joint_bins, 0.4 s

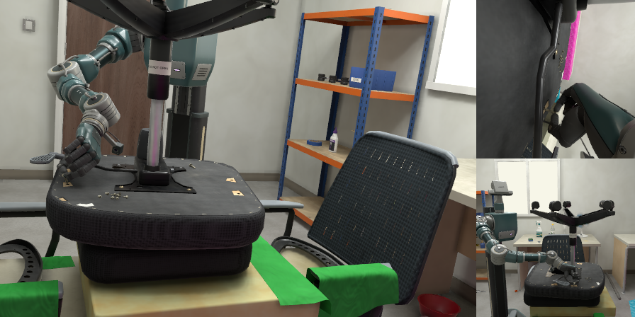R joints 62 4 -81 66 8 -45 2, 709 134 838, 72 -33 -61, 41 91 -1, 0, tips 18 35 106, 19 54 108, 7 44 66, -10 41 59, -22 41 53. Torso joints 672. Camera 1526 888 1144, -91 -37 -21, -40 91 11

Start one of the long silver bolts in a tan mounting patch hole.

127 127 128 126 127 129 129 0 128 128 128 128 128 128 128 128 128 128 128 128 128 128 128 128
